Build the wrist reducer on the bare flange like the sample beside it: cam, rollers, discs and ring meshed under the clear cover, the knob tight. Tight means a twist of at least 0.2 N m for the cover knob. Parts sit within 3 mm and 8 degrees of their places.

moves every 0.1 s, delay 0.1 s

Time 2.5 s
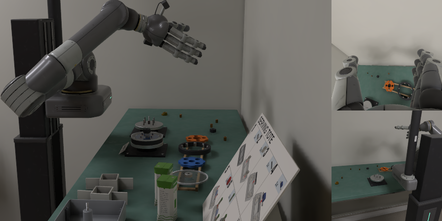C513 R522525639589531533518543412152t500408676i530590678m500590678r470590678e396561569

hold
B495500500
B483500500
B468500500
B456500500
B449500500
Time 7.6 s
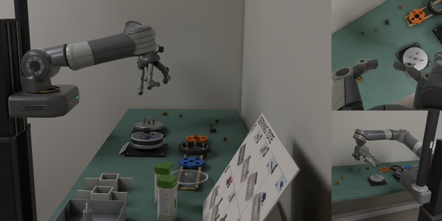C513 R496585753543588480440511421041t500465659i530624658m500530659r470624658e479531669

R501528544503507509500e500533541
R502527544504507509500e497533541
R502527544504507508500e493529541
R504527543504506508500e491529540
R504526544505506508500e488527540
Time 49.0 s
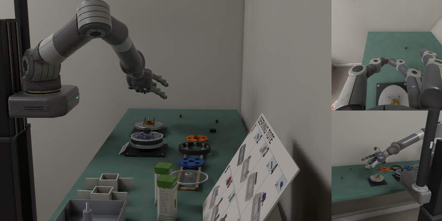C513 R477587745513554583599500485006t500485676i530595676m500514678r470594676e445503603

R497498503
R499498503500501500500
R501497502500503500500
R502497502499503500500e495481514
R504498501499503500500e497488510
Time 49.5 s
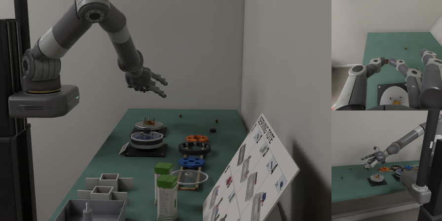C513 R476586746515554583598500482006t500485676i530595676m500514678r470594676e443494610

R507499499500505500500e497488510
R508500499500506500500e497488511
R510500498500506500500e498489510
R512500497500507500500e498490509
R513502495500507500500e498492508
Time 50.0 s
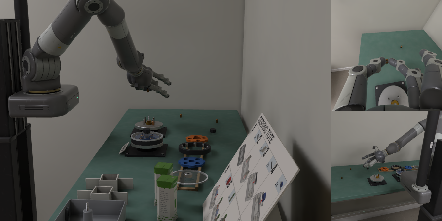C513 R482585746524555580596500471006t500485676i530595676m500514678r470594676e442486616

R514503494500507500500e498494507
R515502493500508500500e498495505
R516502491499509500500e499496503
R516503489499508500500
R516504489500508499500e499498501
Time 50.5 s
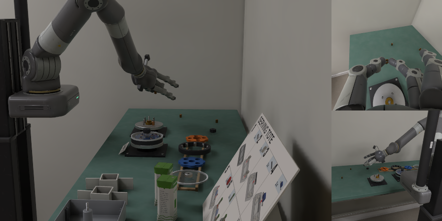C513 R490587741535556575591500458006t500485676i530595676m500514678r470594676e441485618

R515504488500508499500e499500500
R514503488499508500500e499500499
R514502487499507500500
R513503488500506500500
R511503489500506500500e499502496
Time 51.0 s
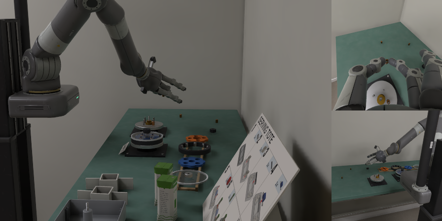C513 R499589734545556570584500446006t500485676i530595676m500514678r470594676e441485617

R509502490500506500500e499502496
R507501491500504500500e499501497
R505501493500503500500e499500498
R504500496e499500499
R502500498500501500500e499500499
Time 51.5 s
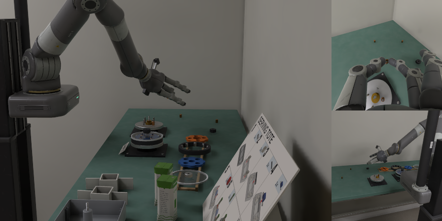C513 R502590730550556566580500440006t500485676i530595676m500514678r470594676e440486615

hold
hold
R501498501499504500500
R503497503499508500500
R508499507498512501500
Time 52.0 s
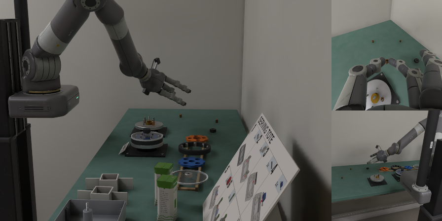C513 R503589730554556563576500435006t500485676i530595676m500514678r470594676e440483619

R512501509498515501500
R508502510498517501500
R500504509498519501500
R493504508497519501500
R488505507497519502500
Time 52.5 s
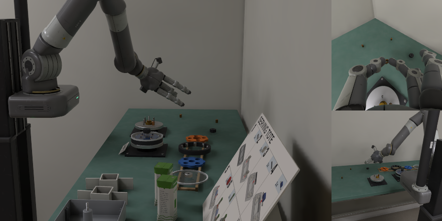C513 R506591734569560541552499414006t500485676i530595676m500514678r470594676e443474644

R485505505498519502500e502493543
R483506503498519502500e503497540
R482507501497519502500e502499540
R481507500497519502500
R480507499498519502500
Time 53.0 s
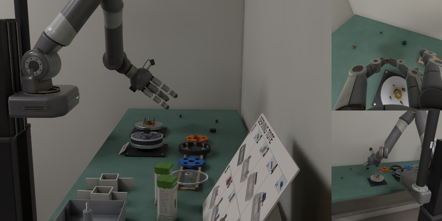C513 R497594735576563513519497402006t500485676i530595676m500514678r470594676e444472666

R480507496499519502500
R480507493499519503500
R480508491498519503500
R480508490499519503500e502506525
R481509490499519503500e502507522
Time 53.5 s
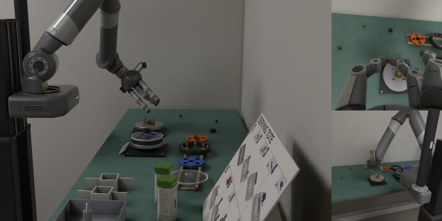C513 R486598730573567485483496401006t500485676i530595676m500514678r470594676e443473681

R482509489499519503500e501507521
R483509490500519502500e501507519
R486510492500518502500
R490510495500516503500
R493509498500513502500
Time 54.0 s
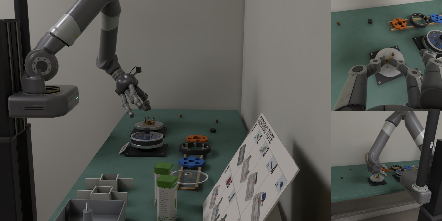C513 R477603725561570462452495413006t500485676i530595676m500514678r470594676e444477691

R494508499500509501500
R497507499500505501500
R500505500
R500504500
R500503500
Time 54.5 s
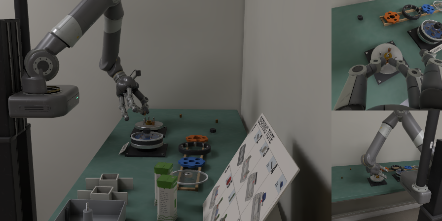C513 R476607725556571457444494417006t500485676i530595676m500514678r470594676e446480694

hold
hold
hold
R501502500
R502503499
R502503499
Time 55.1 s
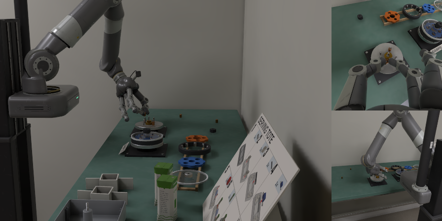C513 R476608725556571457444494417006t500485676i530595676m500514678r470594676e446481695

R500502500
R499502501
R500504500
R501506500
R500507501e507507503
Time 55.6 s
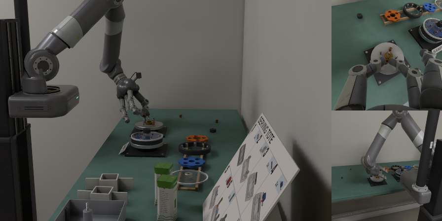C513 R477610725556571457444494417006t500485676i530595676m500514678r470594676e448482696

R500508501e507508503
R500508500
R500508500
R500507500
R500505500
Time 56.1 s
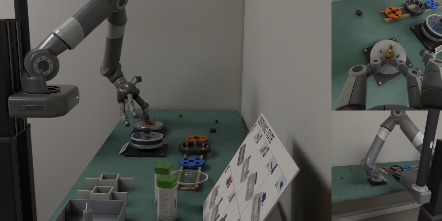C513 R476614725556571457444494417006t500485676i530595676m500514678r470594676e450486698

R500503500
hold
hold
hold
R500501500t500504499m500494498
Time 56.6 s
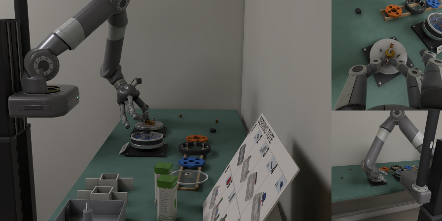C513 R476615725556571457444494417006t500485676i530595676m500515678r470594676e451486698

Rt500501500m500499500
Rt500498500m500501500
Rt500497500m500502500
Rt500495500m500503500
Rt500490500i500508496m500507499r500509496
Rt500489500i500516491m500506500r500517491
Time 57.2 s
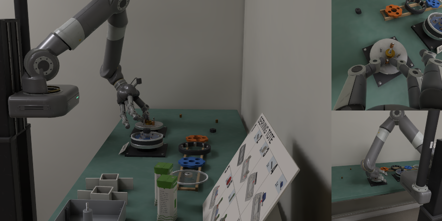C513 R476615725556571457444494417012t500483675i530595676m500518678r470595676e451486698

R500501500t500490500i500517490m500503500r500517490
Rt500492500i500516490r500516489
Rt500494501i500512492r500514490
Ri500510492r500510492
Ri500507494r500506495
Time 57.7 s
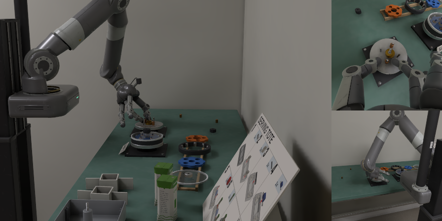C513 R476615725556571457444494417025t500474675i530619662m500522678r470621660e451486698

R500497500t500497502
R501491500
R504483501500499501500t500501501r500505496
R509475503500497501500t500504500e493485482
R520475507501493501500t500504499r500503497e497487477
